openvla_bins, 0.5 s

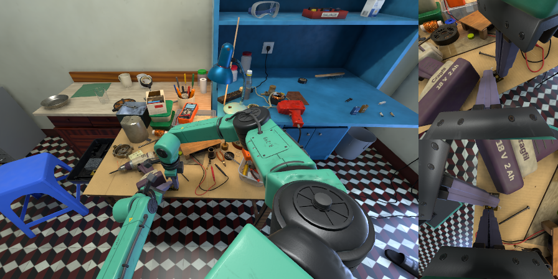R -139 189 700, 0 73 69, -2 -69 73, 1. L -170 190 709, 31 -8 95, 92 26 -28, 0. Camera 654, 0 -73 -68

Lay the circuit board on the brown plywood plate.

129 125 125 127 110 148 32 126 121 112 128 128 128 48
